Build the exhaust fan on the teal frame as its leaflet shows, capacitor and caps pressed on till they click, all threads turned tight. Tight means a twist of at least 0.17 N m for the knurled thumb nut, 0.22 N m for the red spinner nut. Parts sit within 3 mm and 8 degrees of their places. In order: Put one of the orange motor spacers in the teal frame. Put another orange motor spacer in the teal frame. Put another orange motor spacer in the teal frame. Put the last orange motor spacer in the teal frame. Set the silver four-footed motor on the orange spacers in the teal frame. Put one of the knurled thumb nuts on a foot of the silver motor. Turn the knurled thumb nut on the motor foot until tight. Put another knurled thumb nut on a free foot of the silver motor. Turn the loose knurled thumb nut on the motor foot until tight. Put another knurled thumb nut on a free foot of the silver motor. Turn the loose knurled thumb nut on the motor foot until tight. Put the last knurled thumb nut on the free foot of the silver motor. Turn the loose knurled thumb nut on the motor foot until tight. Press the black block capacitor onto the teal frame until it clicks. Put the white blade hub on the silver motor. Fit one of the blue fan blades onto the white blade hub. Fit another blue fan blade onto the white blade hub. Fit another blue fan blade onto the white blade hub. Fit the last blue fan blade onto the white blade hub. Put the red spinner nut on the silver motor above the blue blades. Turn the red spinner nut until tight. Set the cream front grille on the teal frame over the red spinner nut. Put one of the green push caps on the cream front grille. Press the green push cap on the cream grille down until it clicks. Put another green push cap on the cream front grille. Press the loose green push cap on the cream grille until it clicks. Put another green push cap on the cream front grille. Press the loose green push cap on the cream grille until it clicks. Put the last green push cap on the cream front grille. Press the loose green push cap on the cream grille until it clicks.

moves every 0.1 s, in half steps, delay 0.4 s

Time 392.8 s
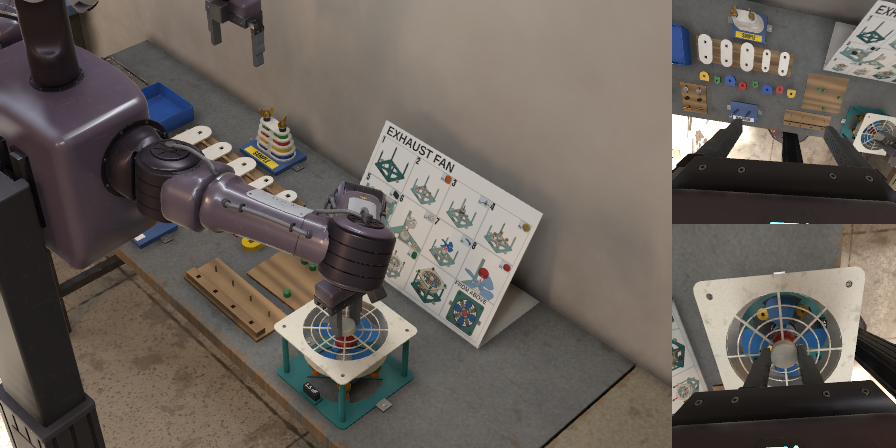C540 R498828564500600500425500433034e499723500 L446747672500600500573500431110e371668663

R500498502
hold
R497498504
R496498501
R494498499
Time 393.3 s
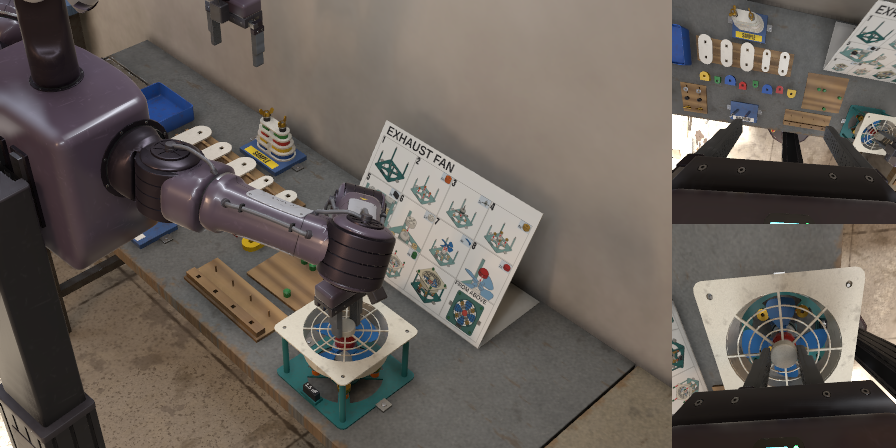C540 R498829564500600500426500433034e499723500 L446747672500600500573500431110e371668663

R496500499
R498500500
R498500498
R498502498
R496504499
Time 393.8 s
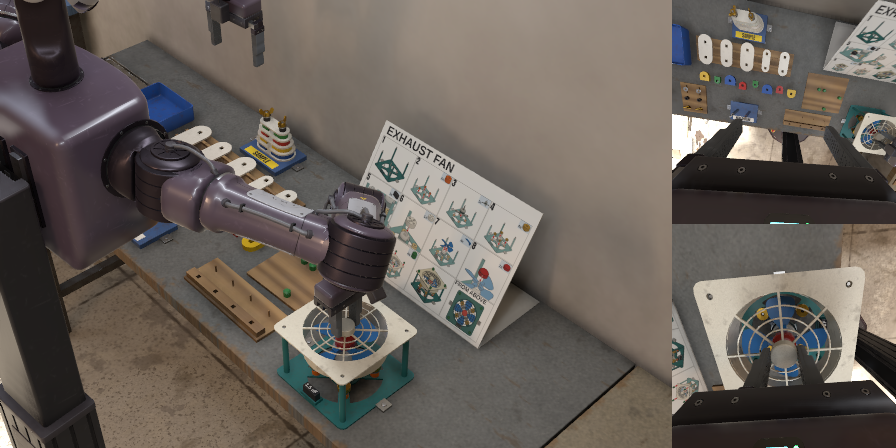C540 R498829565500600500425500433034e500723500 L446747672500600500573500431110e371668663

R496504499
R498506500
R498506500
hold
R498500502500500500510
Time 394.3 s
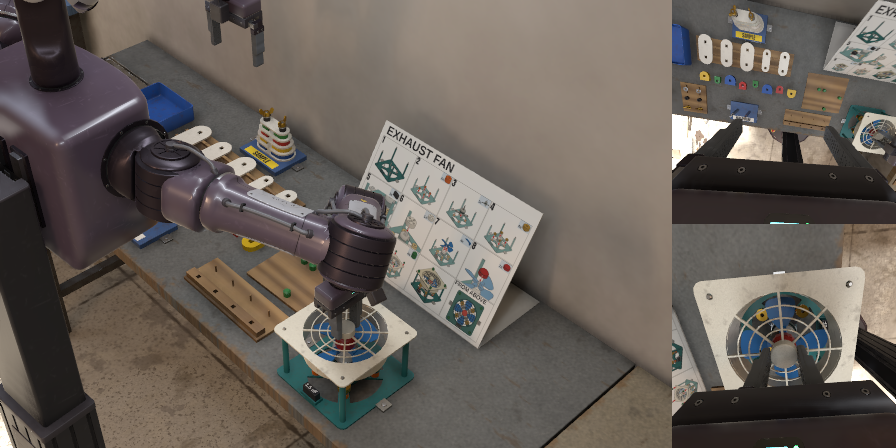C540 R498830564500600500425500433034e500723500 L446747672500600500573500431110e371668663

R498500502500500500508
R496498499
hold
hold
hold
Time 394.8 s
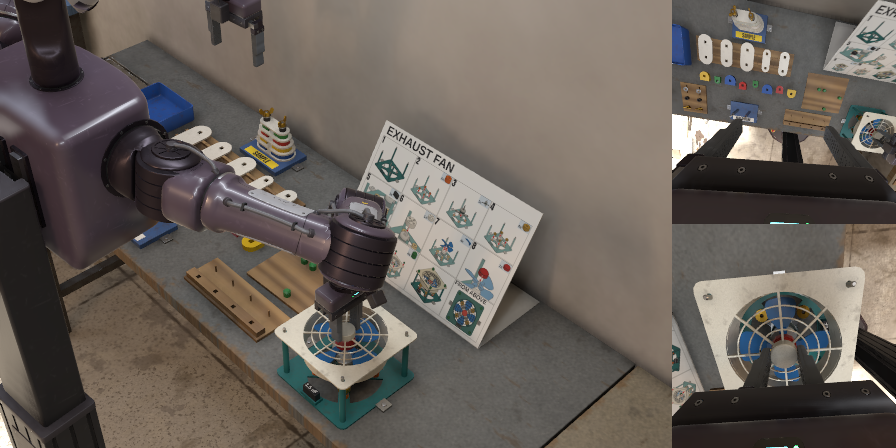C540 R498832564500600500425500433034e500723501 L446747672500600500573500431110e371668663

hold
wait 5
R496484499
R495470503
R493466527500500498500
R490470557500500498484
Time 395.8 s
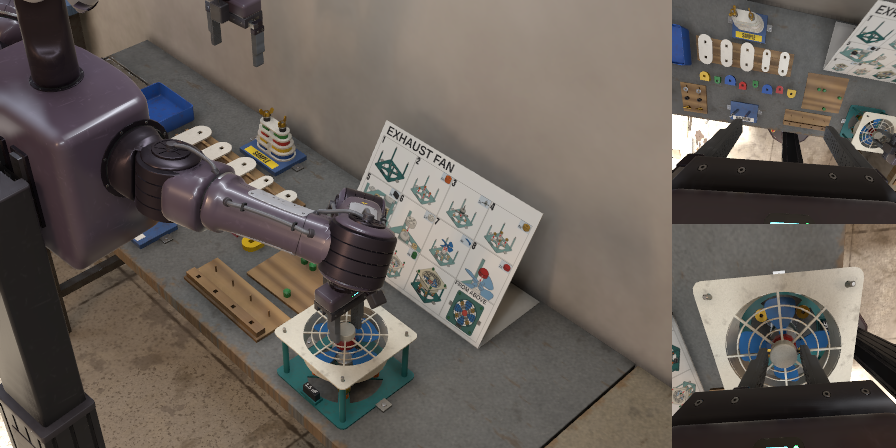C540 R498831564500600500425500433042e500724501 L446747672500600500573500431110e371668663

R487480589
R483490609
R482496617e527504624
R482500615e515506622
R481510610
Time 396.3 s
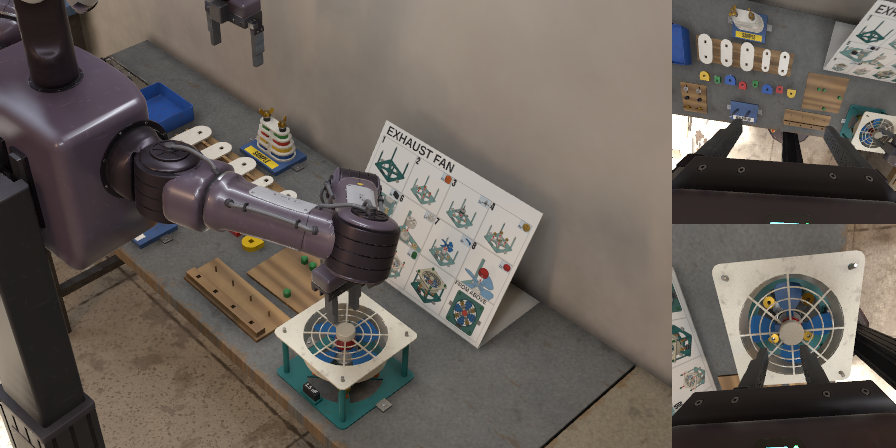C540 R497825573500600500425500433042e502723505 L446747672500600500573500431110e371668663

R480526602500498500500
R485554585
R489582563
R494588535
R498578514
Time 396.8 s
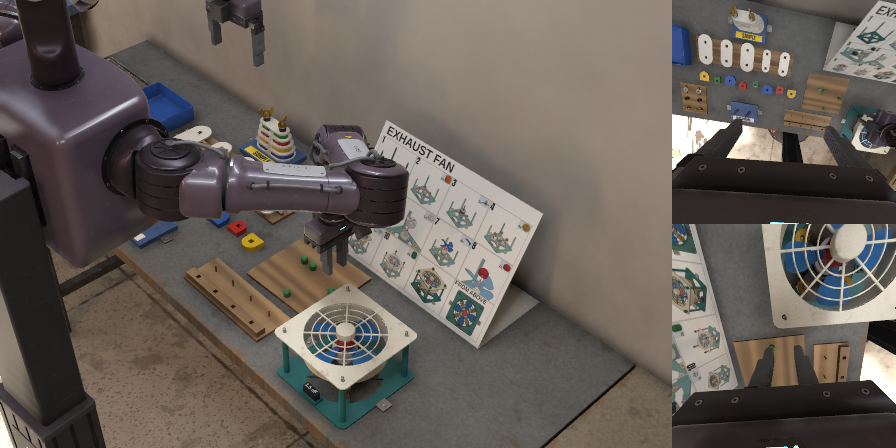C540 R492826605500600500426500433026e507726536 L446747672500600500573500431110e371668664

R500560502e486526522
R498540498
R498518498
hold
hold
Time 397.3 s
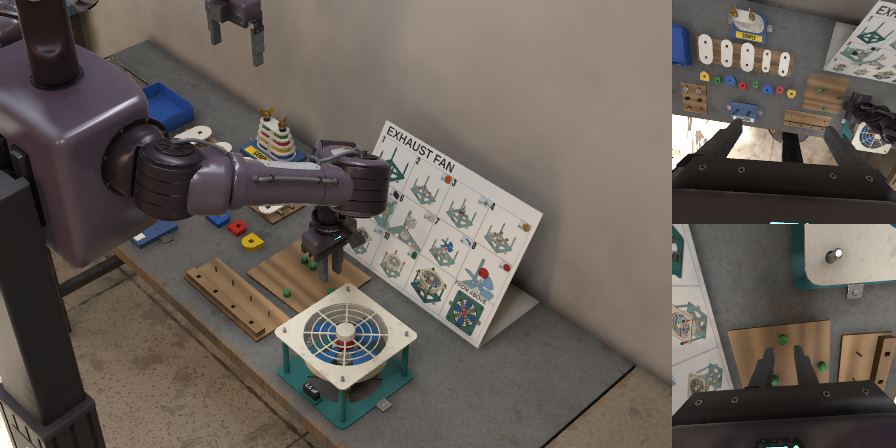C540 R490847617500600499426499433026e502737555 L446747673500600500573500431110e371668664

hold
hold
R500498498
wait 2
R498498498
hold
